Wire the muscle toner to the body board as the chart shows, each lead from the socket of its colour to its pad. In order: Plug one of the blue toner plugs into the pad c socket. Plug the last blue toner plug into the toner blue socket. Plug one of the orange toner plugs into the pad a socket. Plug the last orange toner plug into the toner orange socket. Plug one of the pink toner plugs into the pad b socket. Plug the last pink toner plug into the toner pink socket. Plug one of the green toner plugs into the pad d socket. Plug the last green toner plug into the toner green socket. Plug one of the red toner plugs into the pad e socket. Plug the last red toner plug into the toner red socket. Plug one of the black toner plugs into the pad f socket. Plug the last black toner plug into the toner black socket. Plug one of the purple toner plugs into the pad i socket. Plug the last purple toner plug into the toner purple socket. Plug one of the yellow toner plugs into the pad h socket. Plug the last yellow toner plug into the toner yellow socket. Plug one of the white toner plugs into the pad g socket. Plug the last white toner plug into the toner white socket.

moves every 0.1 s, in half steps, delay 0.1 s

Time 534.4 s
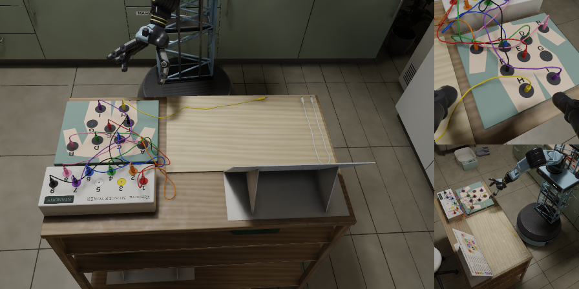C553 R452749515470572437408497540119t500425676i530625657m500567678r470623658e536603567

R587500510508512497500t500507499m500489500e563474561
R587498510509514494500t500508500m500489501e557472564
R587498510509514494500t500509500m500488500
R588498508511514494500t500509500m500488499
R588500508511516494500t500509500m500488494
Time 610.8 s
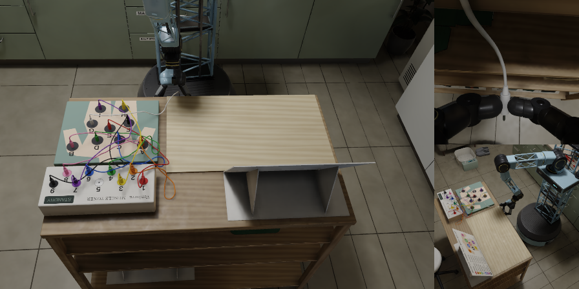C553 R472828542504582443400500493005t500483658i530601673m500511660r470611668e460666537

R502522498e508524497
R500514500e508514497
hold
hold
R500500500
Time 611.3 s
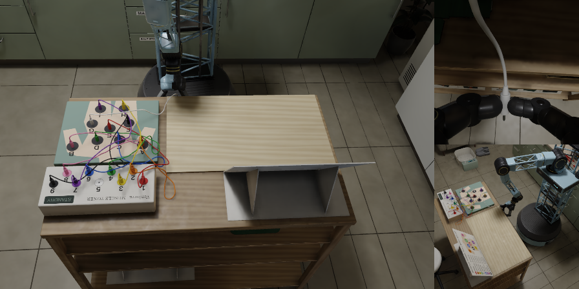C553 R472832541504582443400500493005t500483658i530601673m500511660r470611668e461669536

hold
R500500500t500503499i500499500
Rt500496506i500503498m500503504r500502498
Rt500472520i500512493m500530519r500505496
Rt500445522i500516490m500555522r500506496
Rt500436514i500516489m500567514r500515488
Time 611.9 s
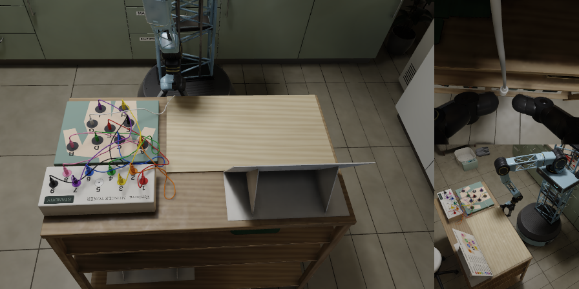C553 R472833541504582443400500493030t500471670i530607670m500525672r470610669e461670536

Rt500450502i500514489m500549502r500513489
Ri500510492r500509492
Rt500488497m500514497
Rt500494498m500508498
Rt500495498
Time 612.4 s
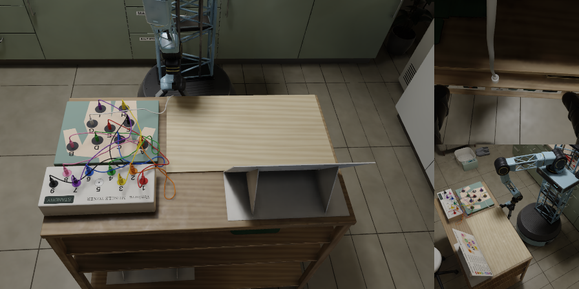C553 R472833541504582443400500493152t500412677i530624657m500589679r470624657e461670536

Rt500494498
Rt500496499
hold
hold
hold
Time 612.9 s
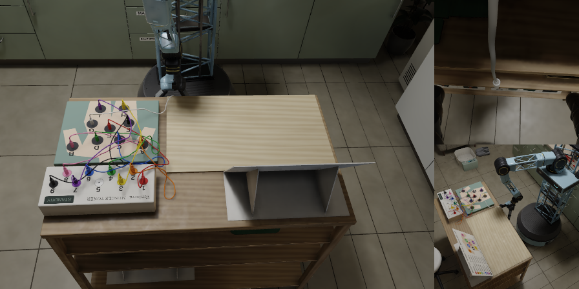C553 R472833541504582443400500493152t500407676i530625657m500590678r470624657e461670536

hold
hold
hold
hold
hold
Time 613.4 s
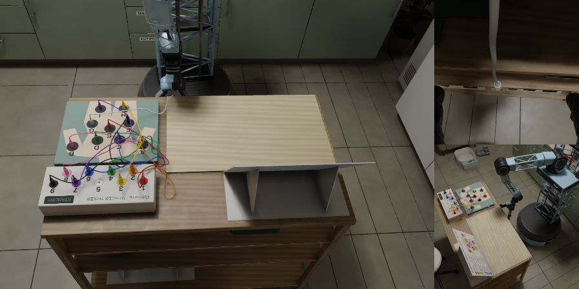C553 R472833541504582443400500493152t500407676i530625657m500590678r470624657e461670536

hold
hold
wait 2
Rt500503500m500498500
Rt500506500m500495500
Rt500509500m500491500
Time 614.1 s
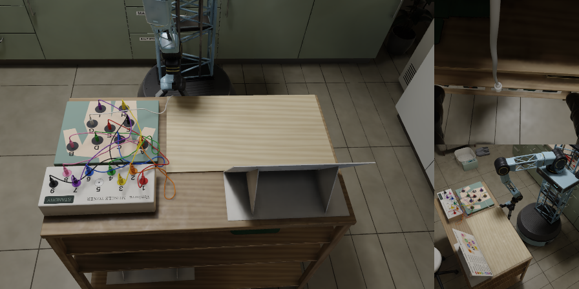C553 R472833541504582443400500493152t500408676i530625657m500590679r470624657e461670536

Rt500510499m500490499
Rt500510499m500490499
Rt500509499m500490499
Rt500507500m500490500
Rt500506500m500489500
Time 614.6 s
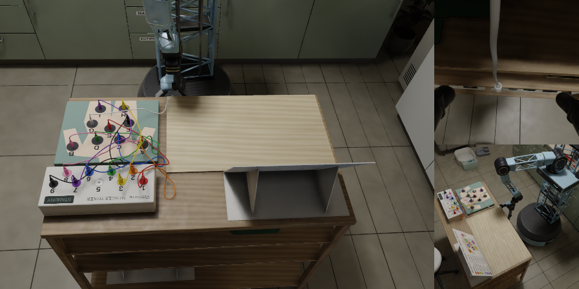C553 R472833541504582443400500493126t500423676i530625657m500573678r470624657e461670536

Rt500506500m500489500
Rt500507500m500489500
Rt500508500m500489500
Rt500508500m500488500
Rt500509500m500488500
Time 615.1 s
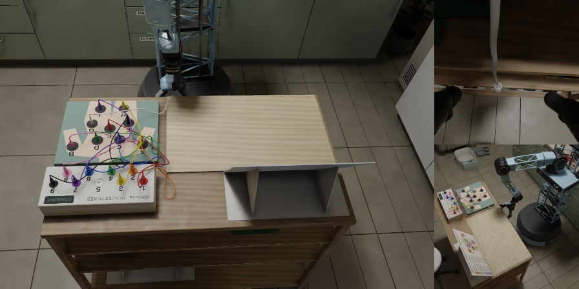C553 R472833541504582443400500493101t500432676i530625657m500557678r470624657e461670536

Rt500509500m500488500
Rt500509500m500488500
Rt500509500m500488500
Rt500509500m500488500
Rt500509500m500488500
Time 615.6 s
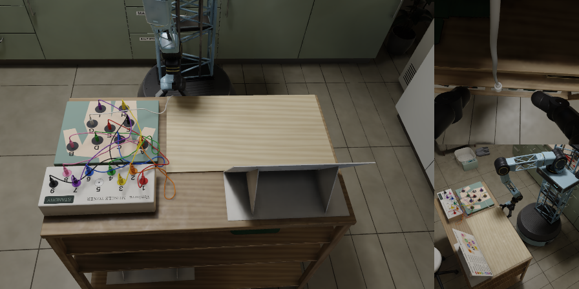C553 R472833541504582443400500493072t500444676i530625657m500539678r470624657e461670536

Rt500510500m500488500
Rt500511500m500488500
Rt500512500m500494500
Rt500512500m500495500
Rt500512500m500496500
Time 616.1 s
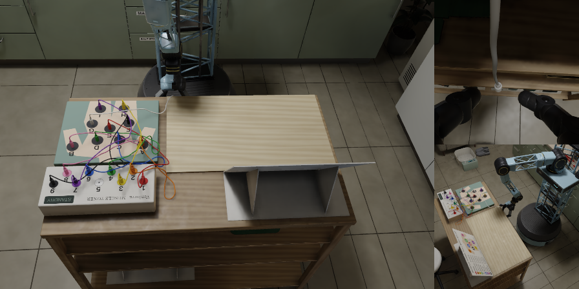C553 R472833541504582443400500493043t500458676i530625657m500524678r470624657e461670536

Rt500512499
Rt500513499
Rt500502499m500498499
Rt500506498i500497503m500489496r500497503
Rt500501500i500501500m500501500r500501500
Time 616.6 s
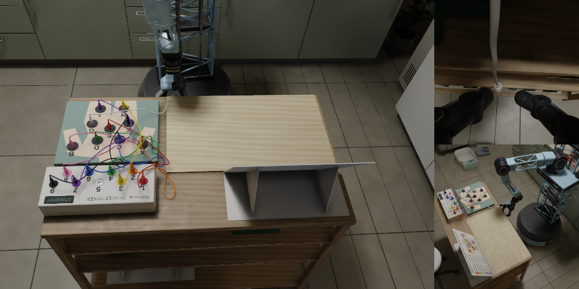C553 R472833541504582443400500493025t500471676i530625657m500520678r470624657e461670536

Rt500504500m500502501
Rt500503501i500501499r500501499
Rt500503501
Rt500502500m500496499
Rt500508497i500498502m500487495r500498502
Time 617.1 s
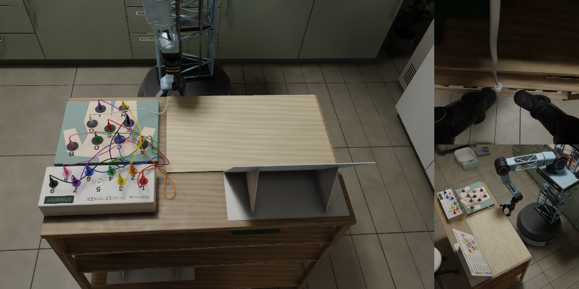C553 R472833541504582443400500493021t500475676i530623658m500520678r470623658e461670536

R502498502t500502500i500502498m500501500r500502498
hold
R502498502
R503498504r500503497
R505498503
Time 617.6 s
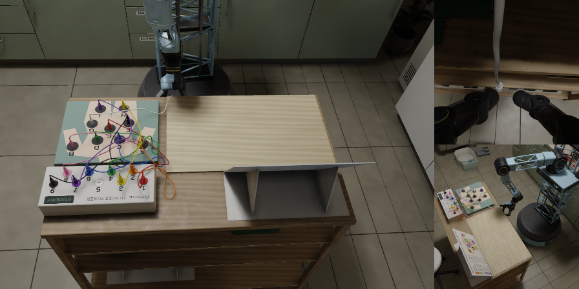C553 R472832542504582443400500493018t500478676i530623659m500520678r470622659e461669536

R505498503
hold
R502498502
R502498502
R502498502
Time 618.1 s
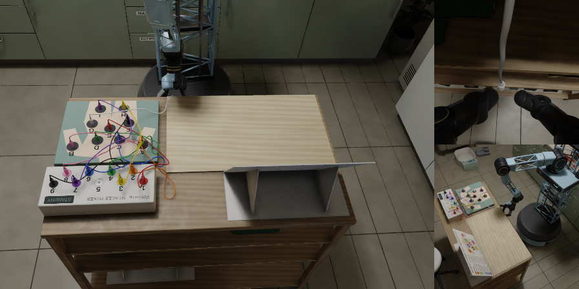C553 R473832542504582443400500493019t500477676i530623659m500520678r470622659e462669536

R502498502498500500500
hold
R502500500498500498500
R502500498
R502498498498500500500
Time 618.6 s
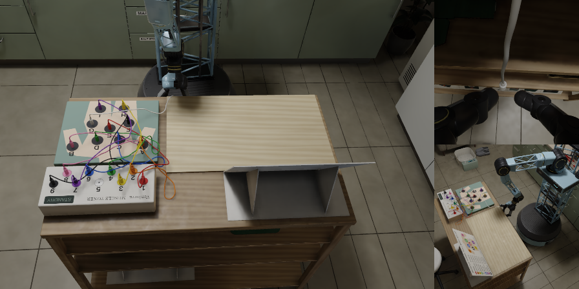C553 R474831542504581442400501493019t500477676i530623659m500520678r470622659e462670536

R502498498496500501500
hold
R500500500498500500500
R502500498498500500500
R502500498496500499500
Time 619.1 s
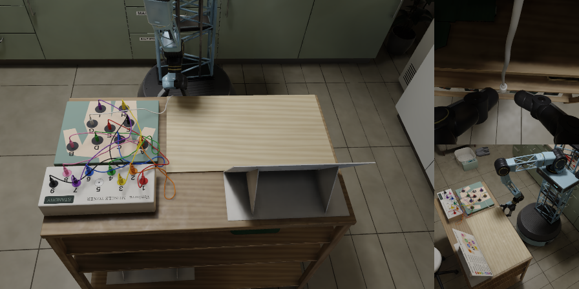C553 R474831542504580440400500493019t500477676i530623659m500520678r470622659e462671536

R502500498
hold
R502498498498500500500
R502498498496500501500
hold
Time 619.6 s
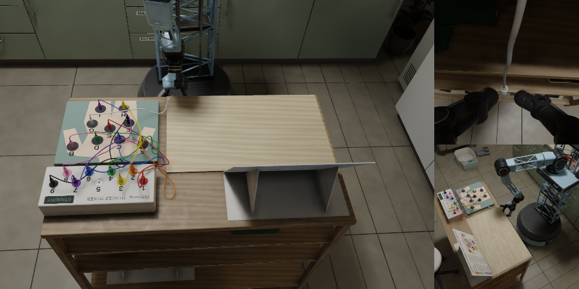C553 R475831541504578438400500493019t500477676i530623659m500520678r470622659e461672536

R502500498498500500500
R502500498498500498500
R502500498496500499500
hold
R502498498498500500500
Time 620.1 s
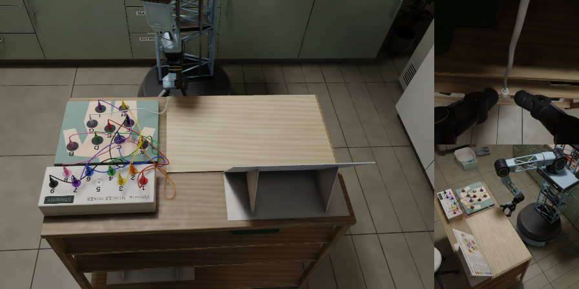C553 R475831541505577436400500493019t500477676i530623659m500520678r470622659e461673536

R502498498498500500500
R502500500498500500500
R500500500498500500500
R500500498496500499500
R502500498
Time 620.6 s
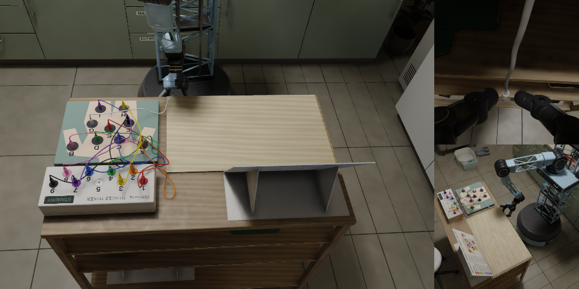C553 R475831540504575434400500493019t500477676i530623659m500520678r470622659e461675536

R502500498498500500500
R502498498498500500500
hold
R500500500498500500500
R502500498
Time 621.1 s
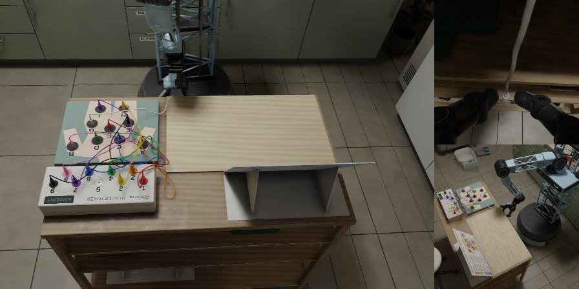C553 R475830540505574433400500493019t500477676i530623659m500520678r470622659e461676537

R502500498498500500500
hold
hold
R500506498502502498500
R497514494504502497500
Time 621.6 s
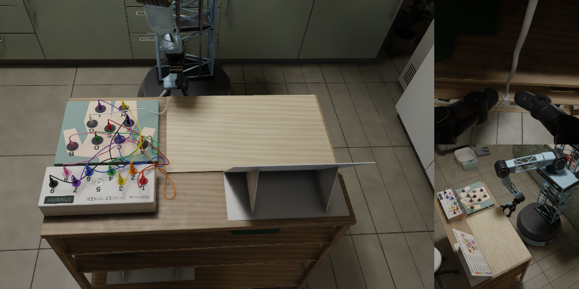C553 R476831539505573432400500493019t500477676i530623659m500520678r470622659e461676537

R496522490504500497500e500508500
R498526490506500497500e500508500
R500520490e498506500
R501510492e500502500
Re502500500
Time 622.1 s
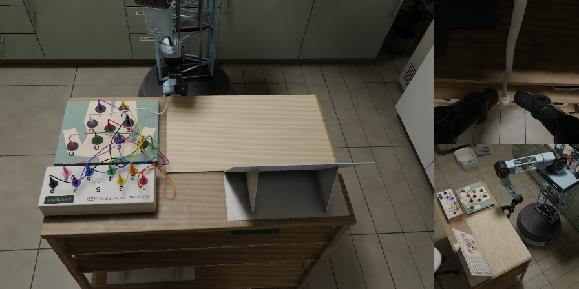C553 R475836537506575435400503494019t500477676i530623659m500520678r470622659e460678537

hold
hold
Rt500502500i500502498m500499500r500503497
R500500500t500505500m500496500
hold
Rt500505500m500496500r500503497
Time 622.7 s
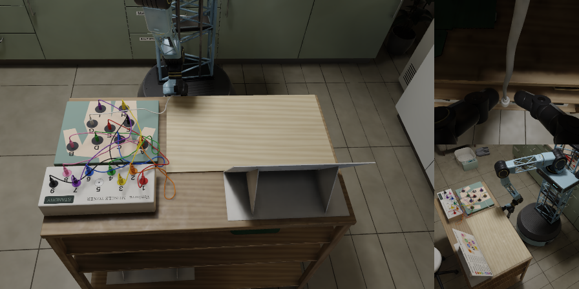C553 R475836536506576435400503494015t500480676i530622659m500518678r470622660e460678537

Rt500505500m500496500
Rt500505500m500496500
Rt500505500m500496500
Rt500505500m500496500
Rt500501500m500500501
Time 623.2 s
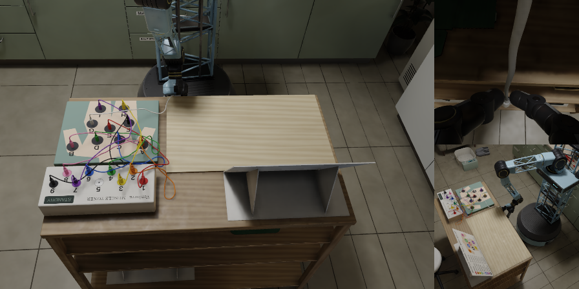C553 R475836536506576435400503494004t500486676i530622660m500513678r470621660e460678537

Rt500502499i500502498m500496498r500503497
Rt500507497i500498502m500489496r500499501
Rt500508497i500494505m500488495r500495504
Ri500491507r500492506
Ri500491506r500492506
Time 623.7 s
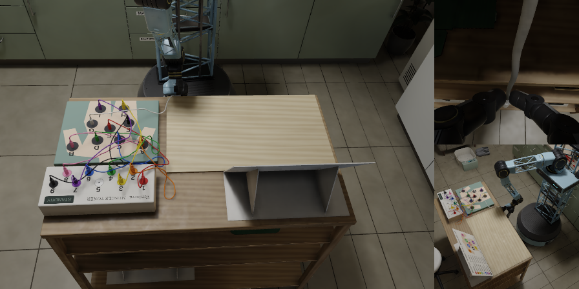C553 R475836536506576435400503494001t500488676i530619662m500512678r470619662e460678537

Ri500494504m500489495r500492506
Rt500507497i500498502m500488495r500492505
Rr500495503
Ri500502498r500498501
R499496504i500500499r500496502
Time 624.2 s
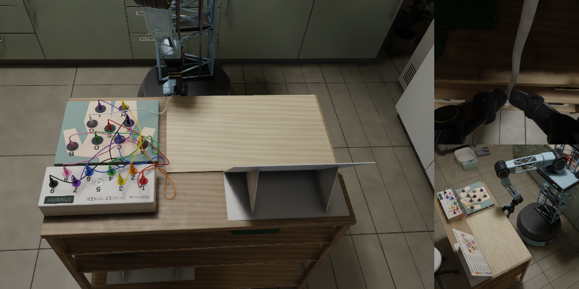C553 R475836536506576435400503494001t500488676i530607671m500512678r470606671e460678537

R499492508i500496502r500495503
R498484512i500493504
R499478518i500492504r500496502
R498472527
R497466531i500496502
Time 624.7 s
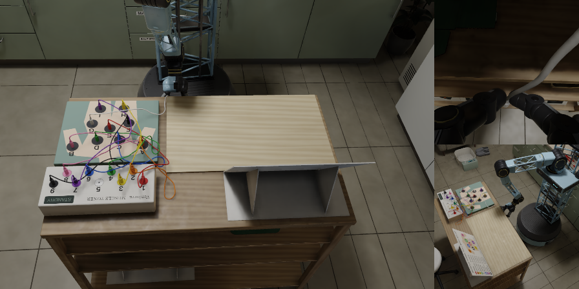C553 R475833540506576435400502494001t500488676i530600674m500512678r470601674e459675537

R497456533i500495502r500498501
R497446533500500498500e496464499
R498436525
R499430518
R499424508
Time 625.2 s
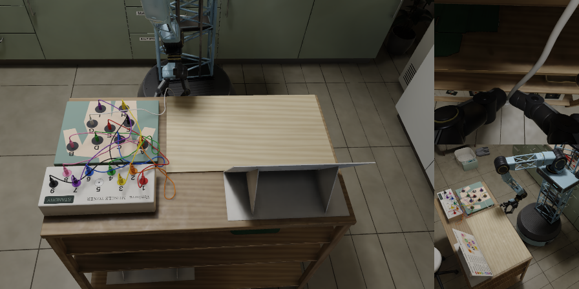C553 R474818548506576435400503494001t500488676i530594676m500512678r470598675e458664537

R500420498e505416507
R502416488e512400510
R503412479
R502412473
R499416468
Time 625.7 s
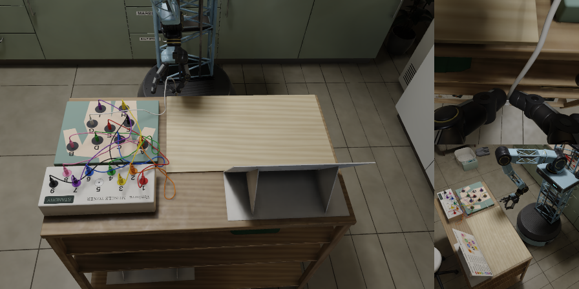C553 R475795546506575435400503494001t500488676i530594676m500512678r470598675e459636541

R498416464
R496416462e514384546
R492416461
R489416459
R485414458
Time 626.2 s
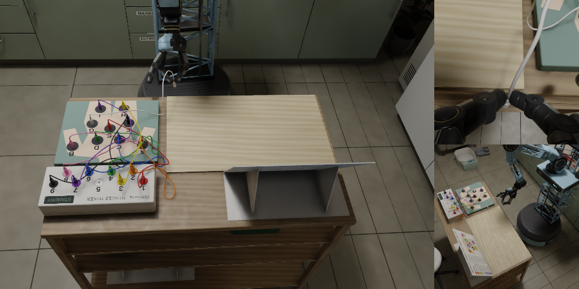C553 R474774537506575435400503494001t500488676i530594676m500512678r470598675e461611551

R480414455
R480416451500502500500
R477418447500504500500
R474426439500506502500
R471438434500510502500e518448550
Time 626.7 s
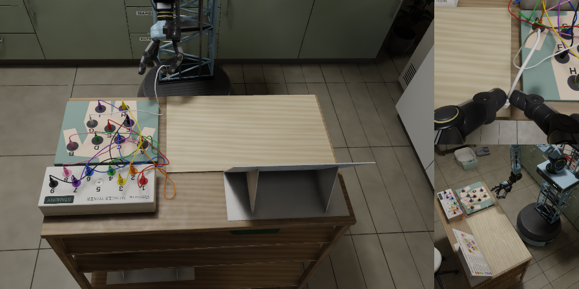C553 R468751524505575435400503496001t500488676i530594676m500512678r470598675e462583572

R470454426498514502500e523468529
R467466420498518502500e526486512
R464480415498524502500
R462488407499528504500
R462496403497530505500
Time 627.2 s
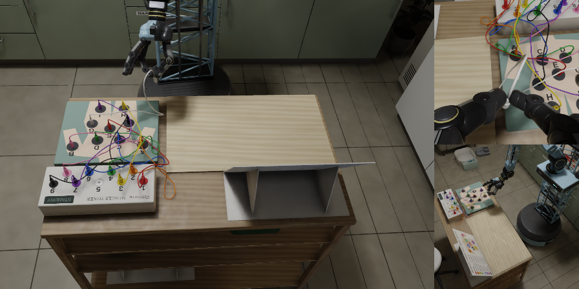C553 R459739504494575434401502511001t500488676i530594676m500512678r470598675e468576579

R460500403497532505500
R458502404497532507500
R460500403497532507500
R462500403497532507500
R462500405499530506500e610564452
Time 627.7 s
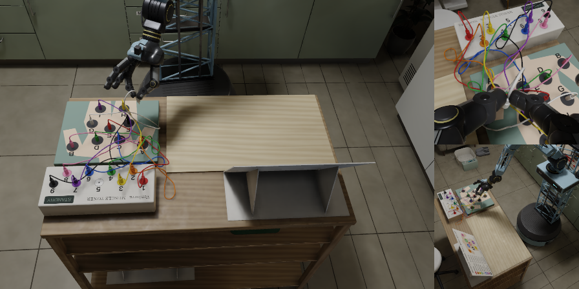C553 R446739474472573438409499541001t500488676i530594676m500512678r470598675e487587566

R465500410499528504500e618574454
R468500416497528505500e621586458
R469500424497526507500e621598460
R473500433497522507500
R478500441497518507500
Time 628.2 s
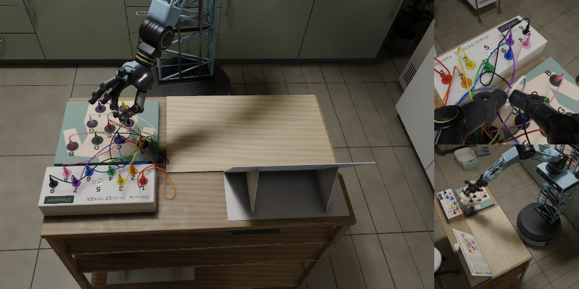C553 R436739454457572446421498561001t500488676i530594676m500512678r470598675e509604556

R479500445497516507500e591614475
R476500441499518504500e571620474
R474502439499520504500e546616474
R476502437497518505500e522610472
R471506434497518505500e497606470
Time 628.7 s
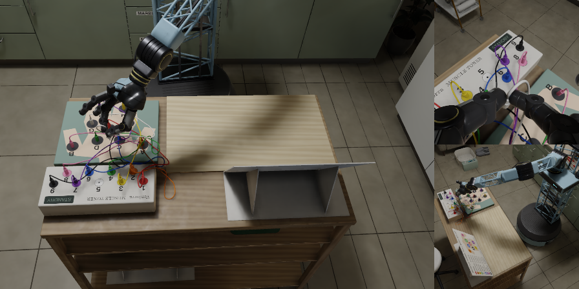C553 R429739436445571455434497575001t500488676i530594676m500512678r470598675e529639547

R468516428499520504500e472610466
R468528430499518504500e456606467
R474536439497514505500
R480538455496508503500
R484542466498504500500
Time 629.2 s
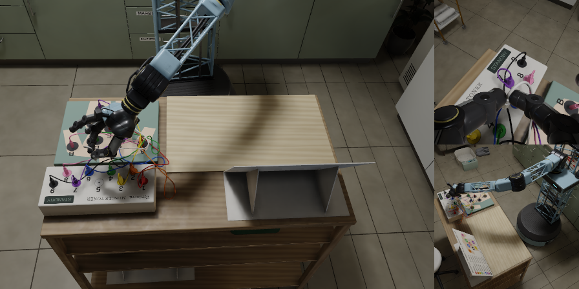C553 R421745420437569464447495584001t500488676i530594676m500512678r470598675e521662540

R488540476
R491538483
R494526489
R497518492
R499508496
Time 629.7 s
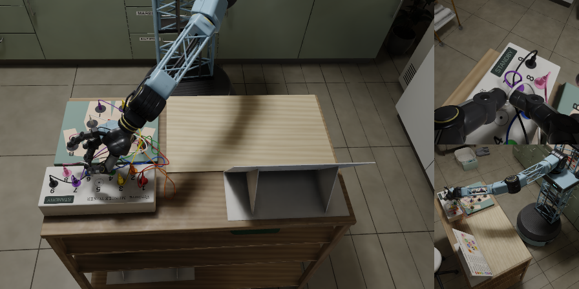C553 R418755413436568465449496586001t500488676i530594676m500512678r470598675e511675537

R498504500
hold
hold
R500500500
R504506501
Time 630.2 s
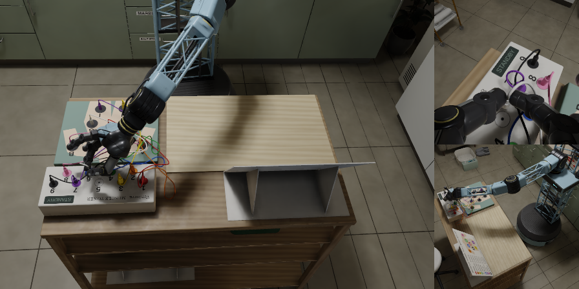C553 R418756413436568464448496585001t500488676i530594676m500512678r470598675e511676537

R509514503502502502500
R511522506502504502500
R513528506502504502500
R511526504502502500500
R507524503
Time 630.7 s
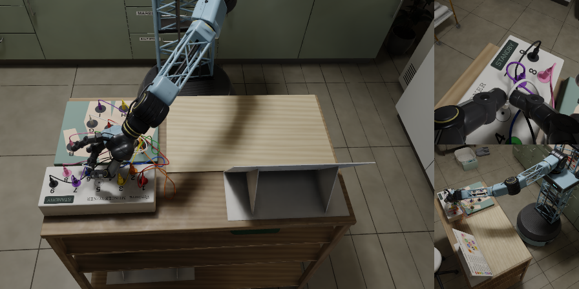C553 R420761414435568467450494586001t500488676i530594676m500512678r470598675e511680538

R502520502502500500500
R502516502
R500512500
R500508500
hold
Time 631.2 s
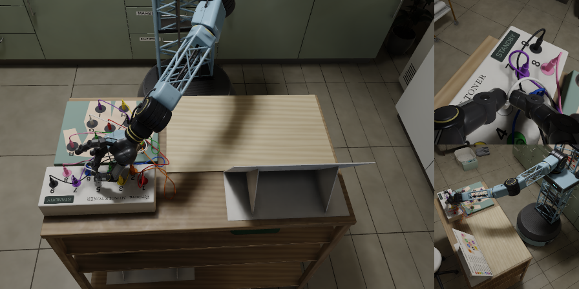C553 R421766414435569468450493587001t500488676i530594676m500512678r470598675e510683538

R500506500
hold
hold
hold
hold
R498506502
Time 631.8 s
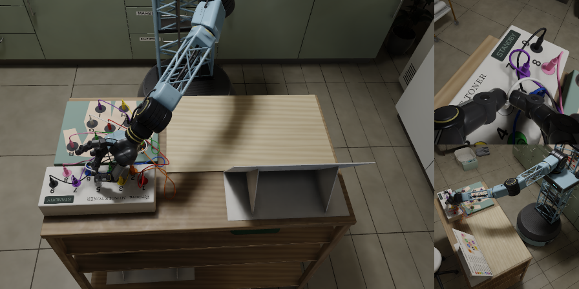C553 R422766414435569468450493586001t500488675i530594676m500512678r470598675e510684538

R496508503498498498500
R496514503
R498518502
R500518500
R500524500500500500500
